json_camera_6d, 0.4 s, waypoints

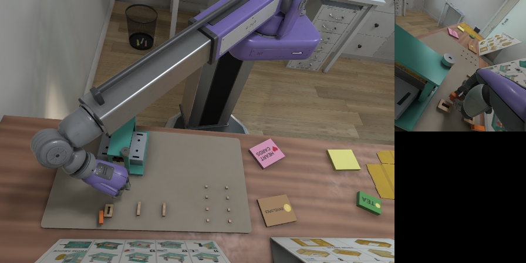R -222 146 731, -17 52 84, 98 18 9, 4, tips 16 39 121, 23 59 122, 5 57 123, -8 29 69, -16 29 60. Base. Camera 766, 18 -57 -81
{"arm": {"position": [-0.222, 0.146, 0.731], "rotation": [0.101, -0.834, 0.543, 0.980, 0.178, 0.090], "gripper": 0.004, "thumb": [0.016, 0.039, 0.121], "index": [0.023, 0.059, 0.122], "middle": [0.005, 0.057, 0.123], "ring": [-0.008, 0.029, 0.069], "little": [-0.016, 0.029, 0.060]}, "base": [0.000, 0.000, 0.000]}

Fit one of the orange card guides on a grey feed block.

{"arm": {"position": [-0.206, 0.101, 0.698], "rotation": [0.515, -0.688, 0.511, 0.845, 0.506, -0.171], "gripper": 0.000, "thumb": [0.017, 0.061, 0.111], "index": [0.022, 0.048, 0.119], "middle": [0.005, 0.044, 0.116], "ring": [-0.008, 0.028, 0.064], "little": [-0.016, 0.031, 0.058]}, "base": [0.000, 0.000, 0.000]}
